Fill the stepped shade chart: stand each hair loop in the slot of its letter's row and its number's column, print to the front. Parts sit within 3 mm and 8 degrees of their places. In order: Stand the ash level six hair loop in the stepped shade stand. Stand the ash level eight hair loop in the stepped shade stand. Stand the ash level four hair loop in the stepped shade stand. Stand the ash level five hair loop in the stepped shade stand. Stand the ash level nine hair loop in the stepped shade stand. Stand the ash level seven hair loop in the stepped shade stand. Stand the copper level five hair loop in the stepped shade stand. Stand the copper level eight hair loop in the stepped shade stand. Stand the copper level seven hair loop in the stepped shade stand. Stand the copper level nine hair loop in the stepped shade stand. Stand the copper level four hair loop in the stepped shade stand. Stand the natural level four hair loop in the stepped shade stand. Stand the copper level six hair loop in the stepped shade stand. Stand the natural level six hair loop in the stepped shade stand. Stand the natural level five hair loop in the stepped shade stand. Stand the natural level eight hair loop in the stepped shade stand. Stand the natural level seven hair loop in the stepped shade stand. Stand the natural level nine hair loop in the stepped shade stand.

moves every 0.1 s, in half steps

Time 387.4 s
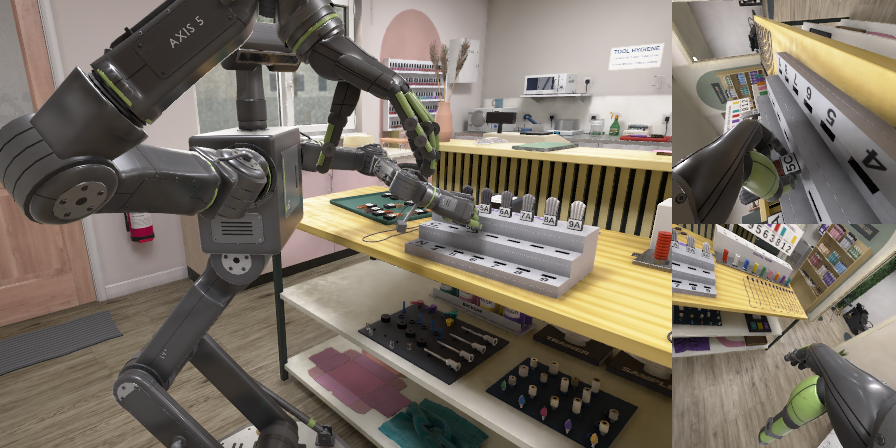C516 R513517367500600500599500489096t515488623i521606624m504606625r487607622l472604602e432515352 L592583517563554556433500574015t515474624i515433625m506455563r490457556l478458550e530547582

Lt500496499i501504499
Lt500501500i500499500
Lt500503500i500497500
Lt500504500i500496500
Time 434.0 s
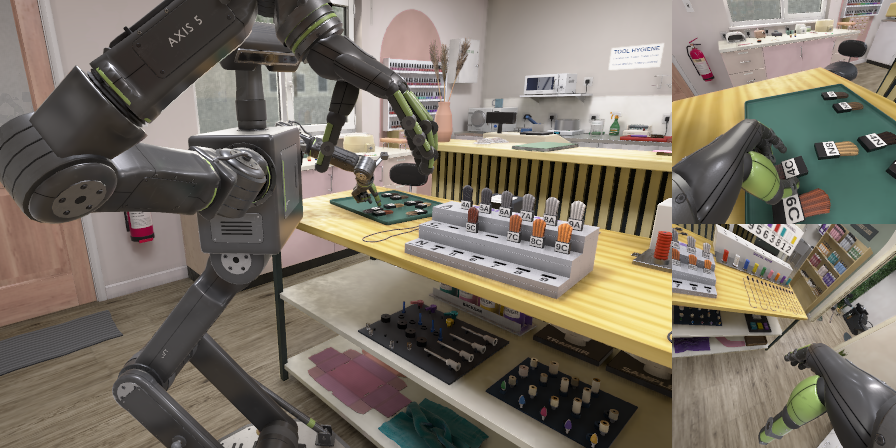C516 R513517368500600500599500489096t515488623i521606624m504606625r487607622l472604602e432515352 L538595642546584529553500415025t515481624i515425625m506456574r490460566l479461559e460528613

hold
L503500497
hold
hold
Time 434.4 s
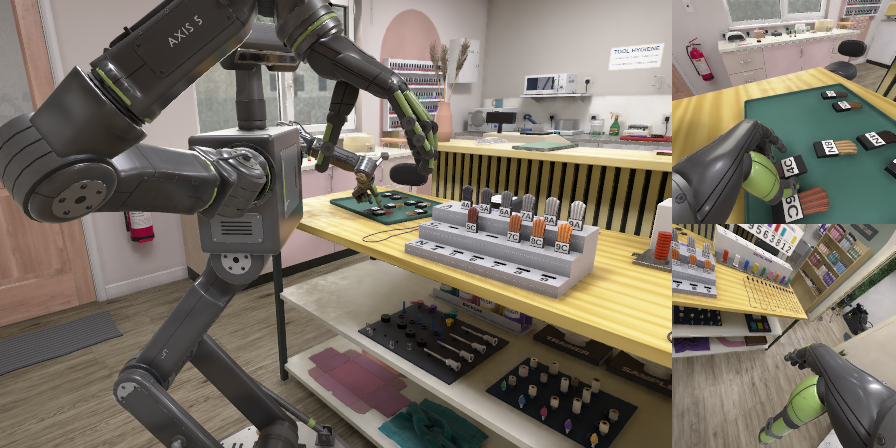C516 R513517368500600500599500489096t515488623i521606624m504606625r487607622l472604602e432515352 L539595641546584529553500415025t515481624i515425625m506456574r490460566l479461559e460528613

L497506505498500500500
L496512509e492506500
L496518507
L499520502500502502500
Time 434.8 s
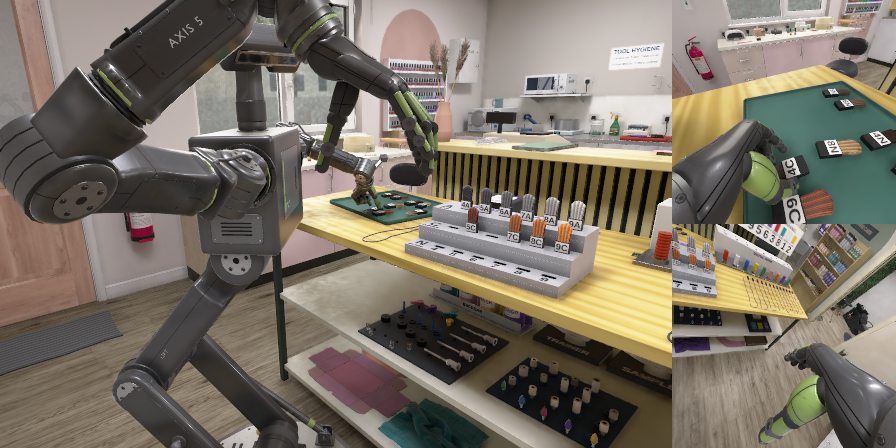C516 R513517368500600500599500489096t515488623i521606624m504606625r487607622l472604602e432515352 L538597643546584528553499415025t515481624i515425625m506456574r490460566l479461559e460529613

L502518500
L504512499500500500500t500495500i500505500
hold
L500502498t500495500i500505500
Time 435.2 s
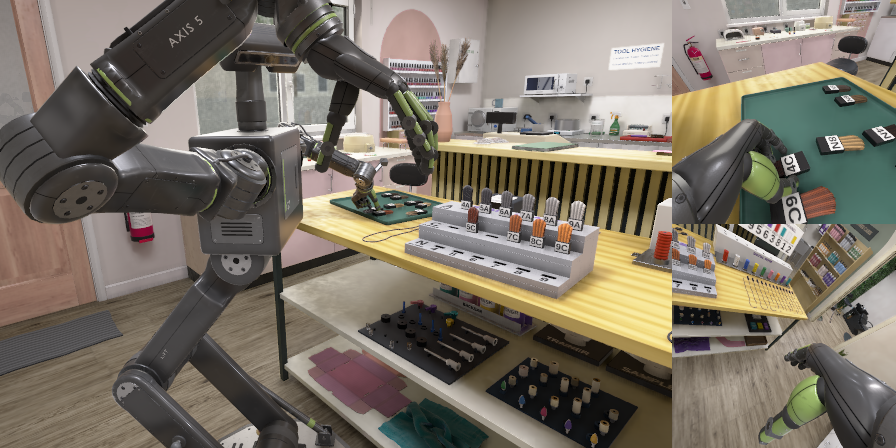C516 R513517368500600500599500489096t515488623i521606624m504606625r487607622l472604602e432515352 L538600643546584528552500415022t515479624i515427626m506456574r490460566l479461559e461529613

Lt500496500i500505500
Lt500496500i500505500
Lt500496500i500505500
Lt500497499i500504499
L502500500t500493498i500508498m500500498r500500498l500500498
Lt500489497i501511497m500500497r500500497
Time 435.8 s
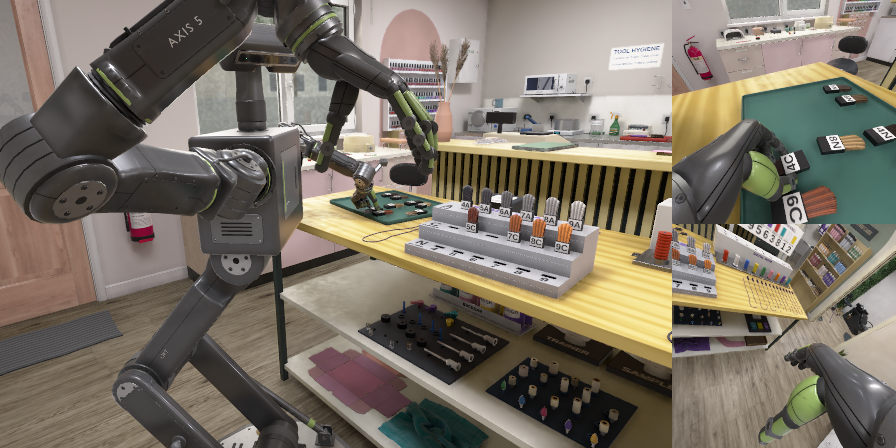C516 R513517368500600500599500489096t515488623i521606624m504606625r487607622l472604602e432515352 L538601643546584528552500415015t515475624i515432626m506456573r490460565l479461558e461529613

L502496500t500494499i500505499m500500497l501500497
L505480497501504504500m500500497r500500497
L510462491503510505500t501496499i501504499m500500497r500500497l501499498
L519452479509518510500m500500497l500500498
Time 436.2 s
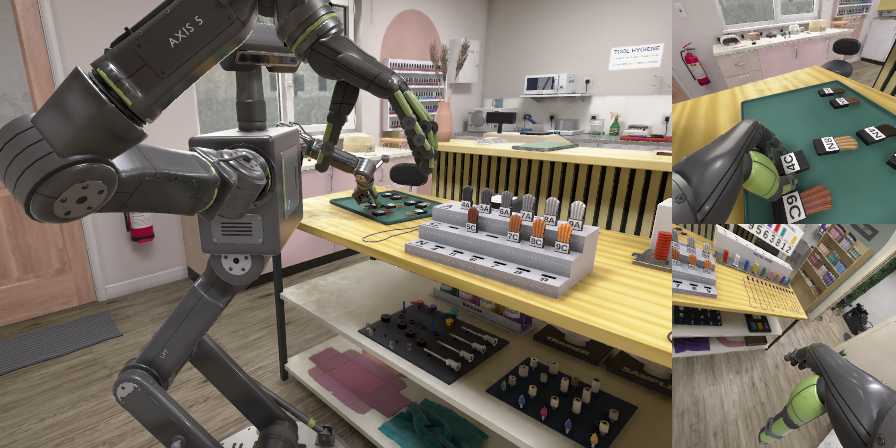C516 R513517368500600500599500489096t515488623i521606624m504606625r487607622l472604602e432515352 L539595642545585527548503412016t515475624i515432626m506456569r490460562l479460556e460529613

L529450470513526517500m500500497r500499498l500499498
L539456461515530519500t500496499
L542464454515530519500
L541470450515530519500
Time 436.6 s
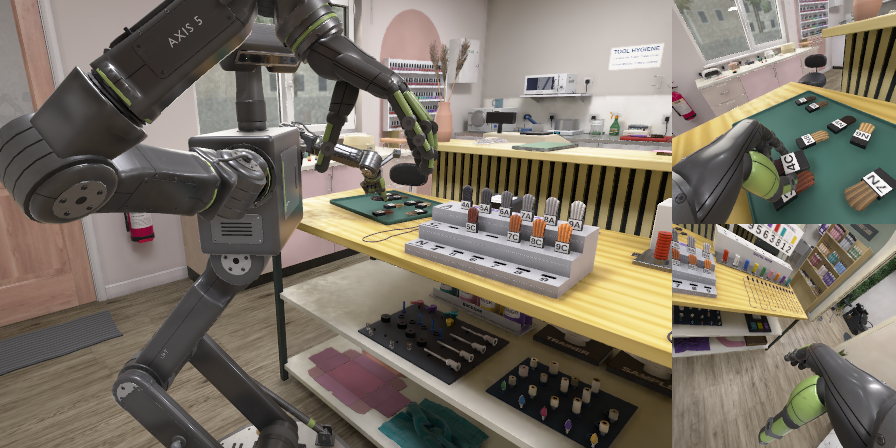C516 R513517368500600500599500489096t515488623i521606624m504606625r487607622l472604602e432515352 L547587632538588528526519405016t515475624i516432625m506456567r491459560l479459554e463529613

L542472448515530519500
L542472448517530516500
L542472446517530516500
L541474444517530518500
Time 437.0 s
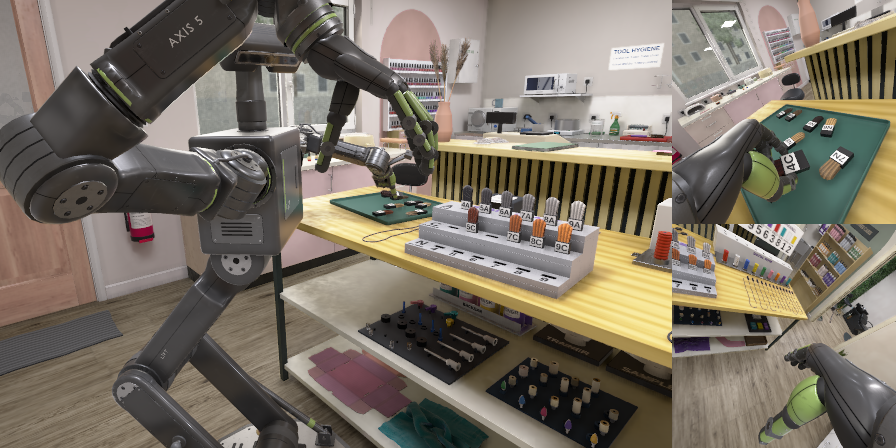C516 R513517368500600500599500489096t515488623i521606624m504606625r487607622l472604602e432515352 L556581621532590531500532405016t515475624i516432625m506456567r491459560l479459554e471531613

L541476444517530518500
L543476441517528516500
L543474441517528516500
L542474440519528518500
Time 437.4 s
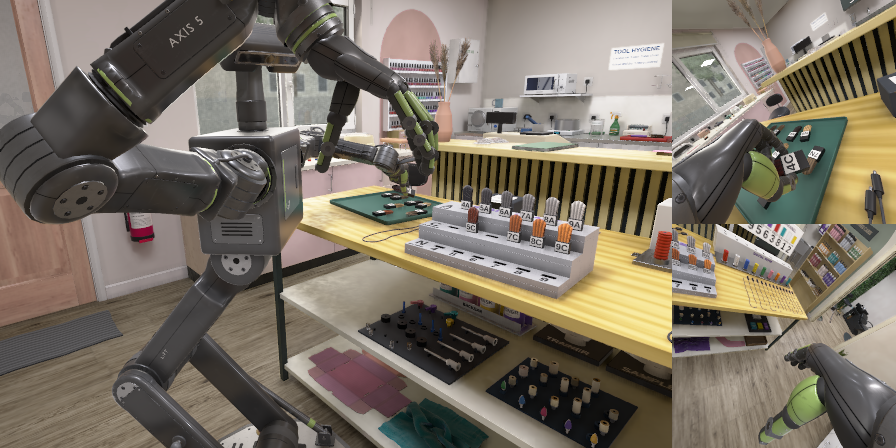C516 R513517368500600500599500489096t515488623i521606624m504606625r487607622l472604602e432515352 L564576610528589535478541412016t515475624i516432625m506456567r491459560l479459554e481535612

L542474440519528518500
L542476440519530518500e553506488
L542478440519528518500
L542478438519528518500
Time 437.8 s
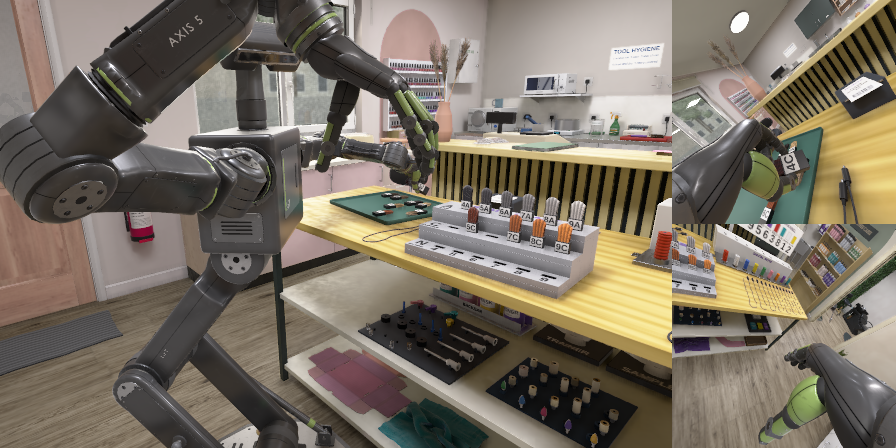C516 R513517367500600500599500489096t515488623i521606624m504606625r487607622l472604602e432515352 L574570595523587543451549428016t515475624i516432625m506456567r491459560l479459554e493537609

L539480436519528518500
L539478436519526516500
L534480442518524514500
L522488463511516510500
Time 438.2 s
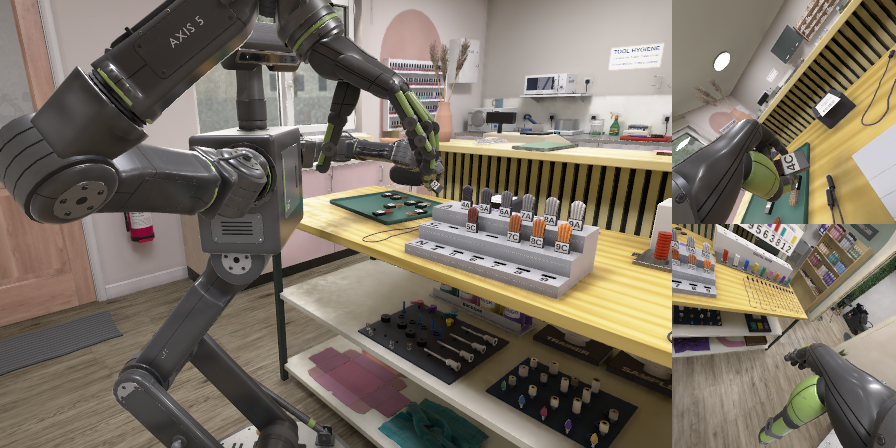C516 R513517367500600500599500489096t515488623i521606624m504606625r487607622l472604602e432515352 L582566583522584550434551444016t515475624i516432625m506456567r491459560l479459554e505539604

hold
hold
hold
hold
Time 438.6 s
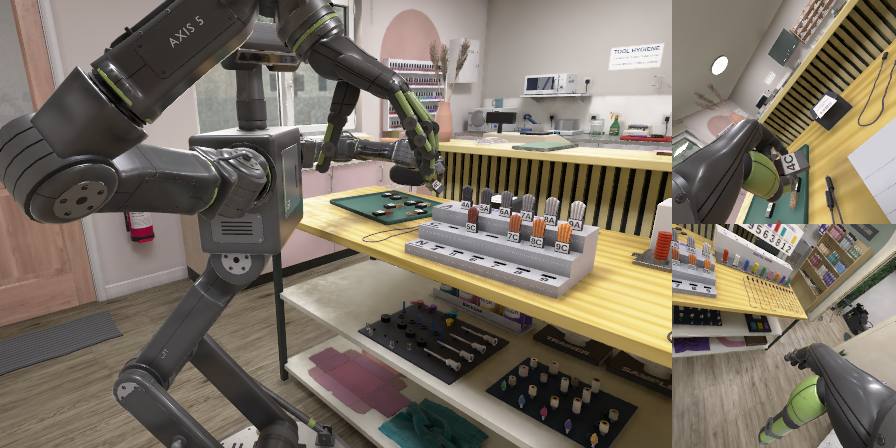C516 R513517367500600500599500489096t515488623i521606624m504606625r487607622l472604602e432515352 L582566582522583551432550446016t515475624i516432625m506456567r491459560l479459554e506539603

hold
L498500500
L497500503
hold
hold
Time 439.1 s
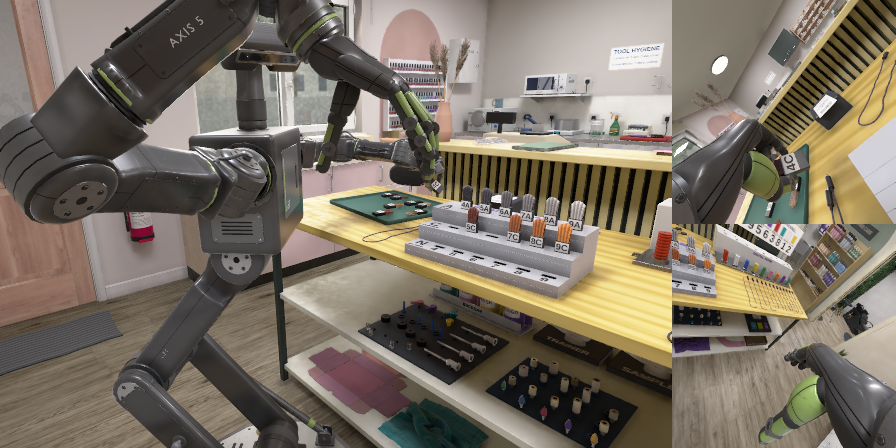C516 R513517367500600500599500489096t515488623i521606624m504606625r487607622l472604602e432515352 L582566582522583551432550446016t515475624i516432625m506456567r491459560l479459554e506539604

hold
B498502498
B494507492
B487515484
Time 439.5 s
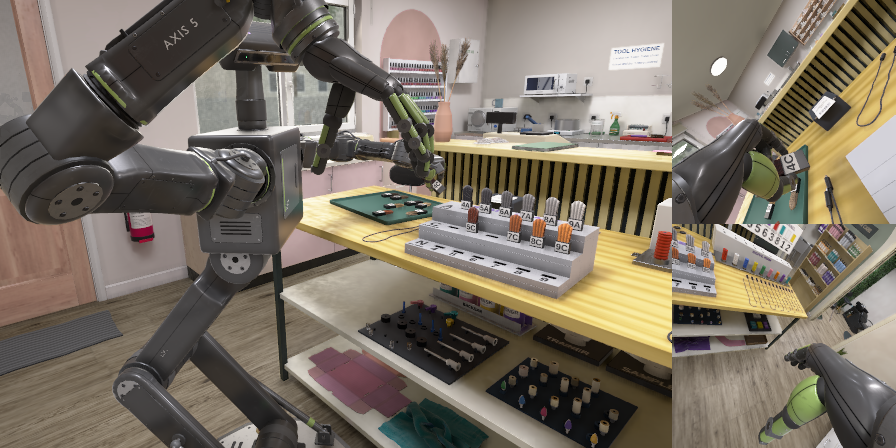C516 R510518367499600500599501488096t515488623i521606624m504606625r487607622l472604602e430515353 L583566581522583551431550448016t515475624i516432625m506456567r491459560l479459554e506539604

B480523476
B474530469
B470537462
B466542456
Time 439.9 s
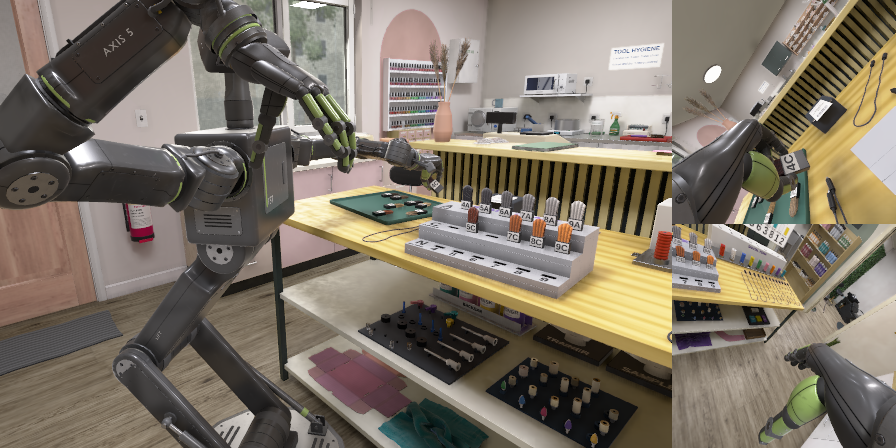C516 R487517379500600500597500478096t515488623i521606624m504606625r487607622l472604602e409515370 L582566584528583548426550455016t515475624i516432625m506456567r491459560l479459554e508538613

Lt501495499i500504499 B462546452
L502500500 B460549449
B459551447
B458552446
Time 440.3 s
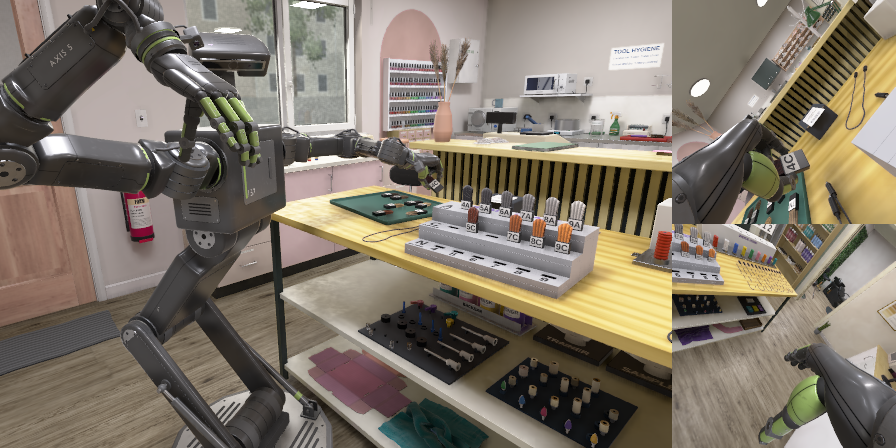C516 R456517399500600500593500462096t515488623i521606624m504606625r487607622l472604602e378515401 L582566586535583543420550467016t516475624i515432625m506456567r491459560l479459554e514539626

B459551447
B460549449
B463546453
B467541457
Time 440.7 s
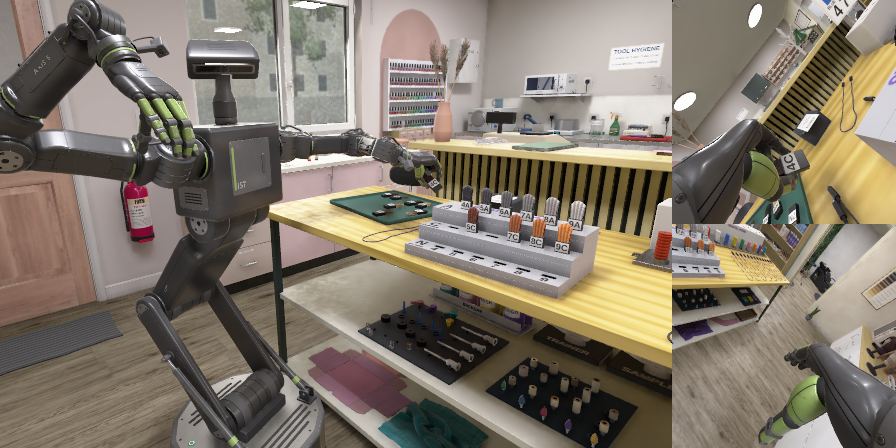C516 R432517420500600500587500450096t515488623i521606624m504606625r487607622l472604602e352515438 L582566589540583538416550478016t516475624i515432625m506456567r491459560l479459554e521539639

B471535463
B476529469
B481522477
B488514485
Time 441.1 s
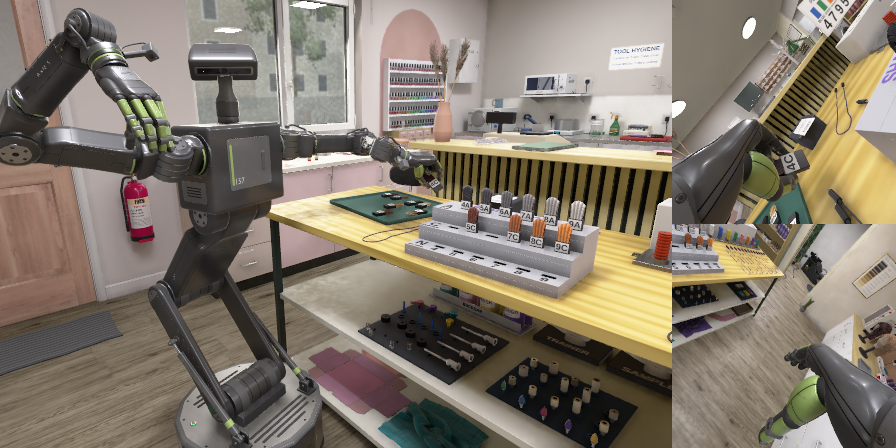C516 R416517438500600500581500441096t515488623i521606624m504606625r487607622l472604602e339515462 L583566590544584533415550487016t516475624i515432625m506456567r491459560l479459554e527539646

B495506494
hold
hold
hold
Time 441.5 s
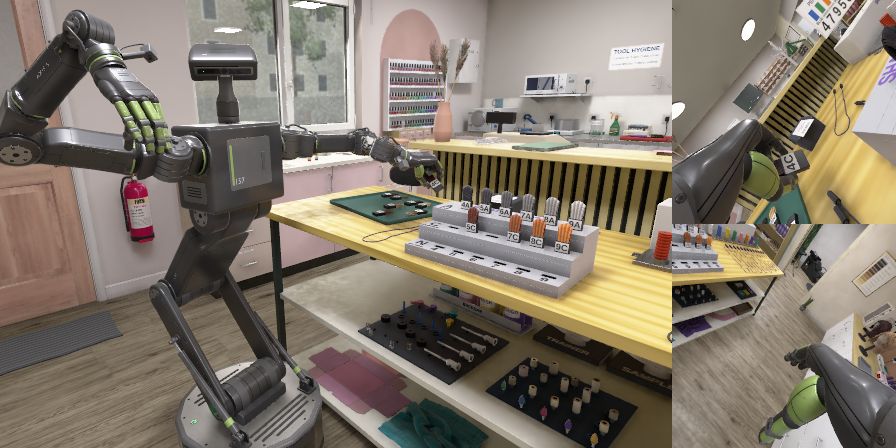C516 R416518438500600500581500441096t515488623i521606624m504606625r487607622l472604602e338515465 L583566589544583533414550488016t516475624i515432625m506456567r491459560l479459554e528539646

hold
hold
L497490488502504501500
L495482466507508502500
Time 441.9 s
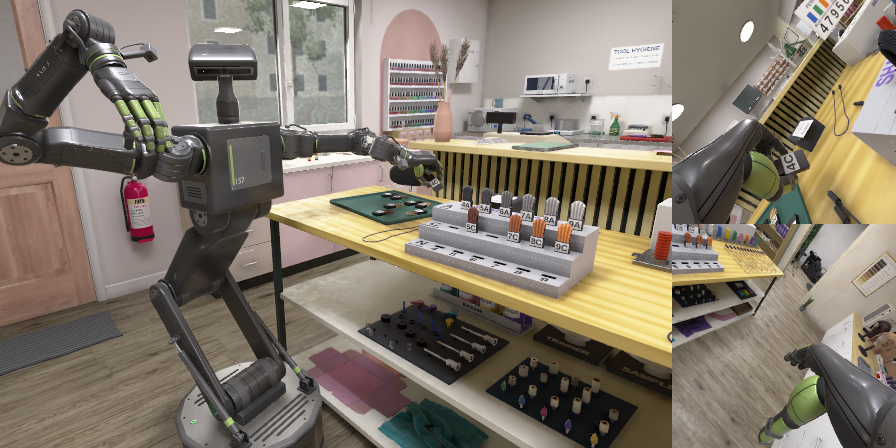C516 R416517439500600500581500441096t515488623i521606624m504606625r487607622l472604602e338515465 L583565589544583533414550489016t516475624i515432625m506456567r491459560l479459554e528539646

L493478450513514503500
L491480442519522503500
L490482437524526504500
L487488435524524506500
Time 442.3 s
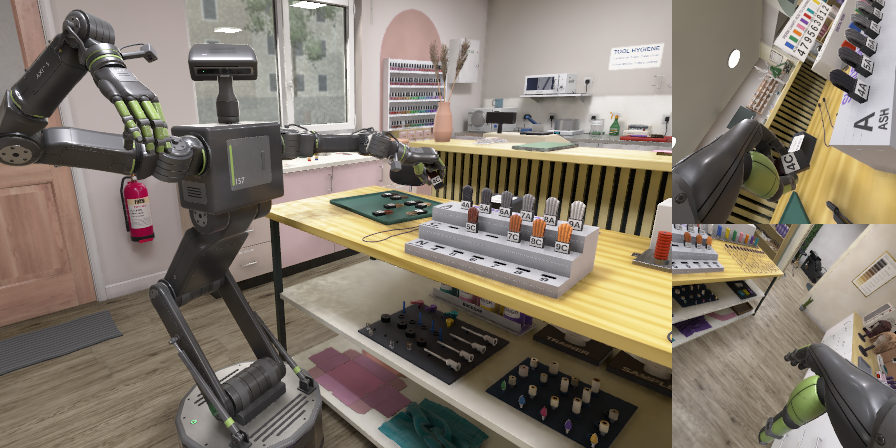C516 R416517438500600500581500441096t515488623i521606624m504606625r487607622l472604602e338515465 L581561574547579539412547512016t516475624i515432625m506456567r491459560l479459554e533538637

L486492431524524506500
L484494430526524504500e520488441
L485496427526524504500
L485500427526524506500t500496500
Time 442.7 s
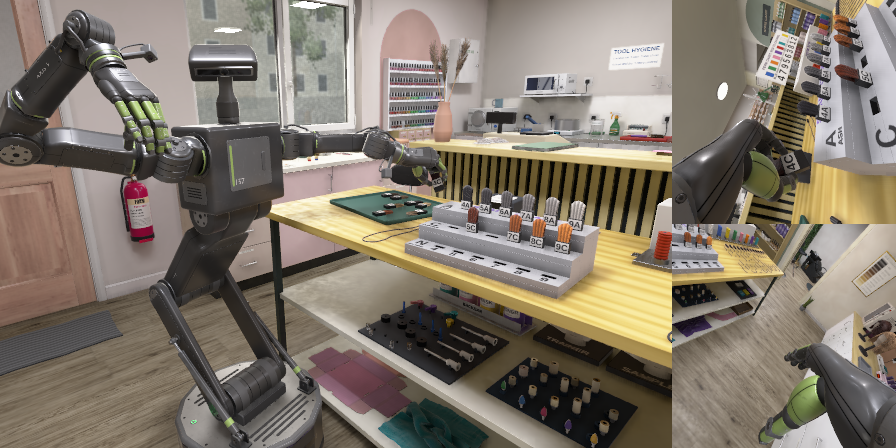C516 R416518438500600500581500441096t515488623i521606624m504606625r487607622l472604602e338515465 L578560561551574544414540533016t516475624i515432625m506456567r491459560l479459554e537536624

L487506427526522506500
L492508428526522506500
L496514429526522506500
L499520432526520506500e502494437
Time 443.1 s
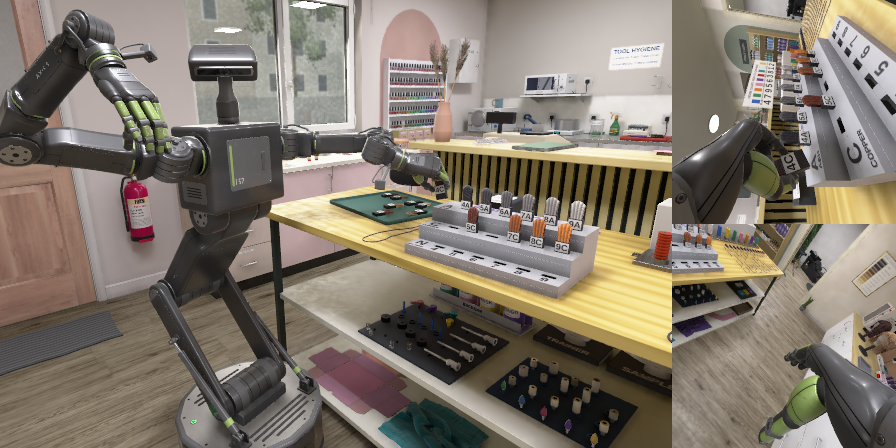C516 R416517438500600500581500441096t515488623i521606624m504606625r487607622l472604602e338515465 L577562544556566550420527554016t516475625i515432625m506456567r491459560l479459554e540536609

L504526435527520508500e500492438
L510530442529520507500t500495499i501505499r499499499
L517538452529518507500t500494498i501506498
L521542462527516508500t500493498i501507498m500499499r499499498l500500499
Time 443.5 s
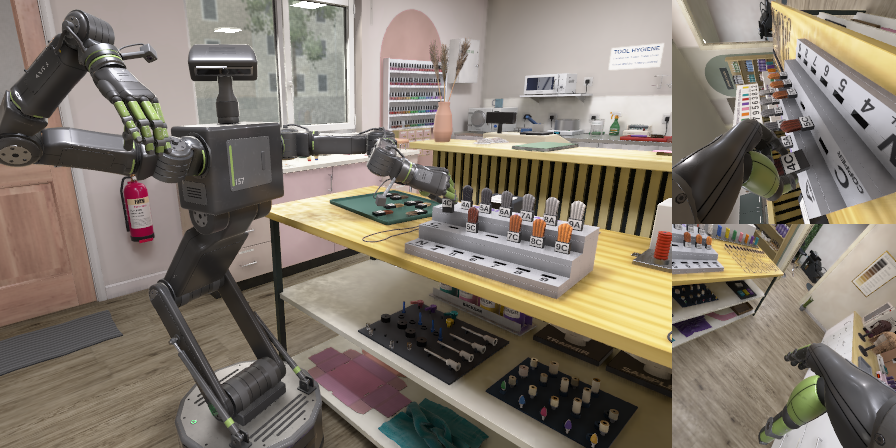C516 R416518438500600500581500441096t515488623i521606624m504606625r487607622l472604602e338515465 L580570530560557557429506570015t515475624i516433625m506456567r490458559l479459554e539535597

L519542479518512506500t500491498i501508498m500499498r500499498l500499498
L515536494509508502500t500490498i501509498m500500497r500499497
L509520502504504501500t500492498i501508498m500500497l500499498
Lt500496499i500505499m500500499l500500499
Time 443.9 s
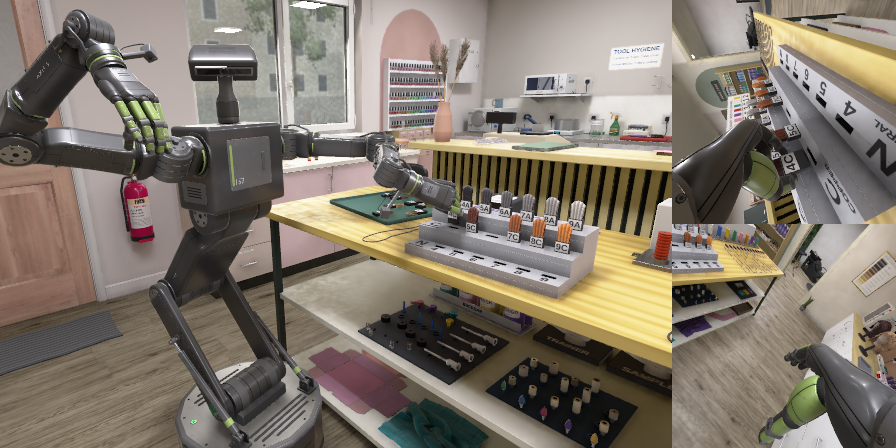C516 R416517438500600500581500441096t515488623i521606624m504606625r487607622l472604602e338515465 L583576528561554558432499573015t515474624i516433625m506456564r490457557l478458552e539538593

L499498502i500504499m500500501r500500501l500501501
Lm500500502
Lm500500502r500501502l501501502
Lm500500502
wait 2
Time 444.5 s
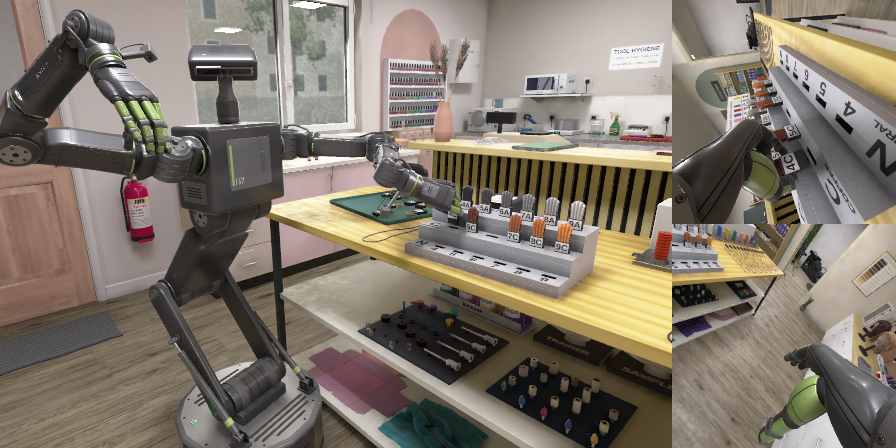C516 R416517438500600500581500441096t515488623i521606624m504606625r487607622l472604602e338515465 L583576528561554558432499573016t515475624i515432625m506456566r490458559l479460553e539538593

hold
L499500504
L499504502
L500508502500498500500
L500510502
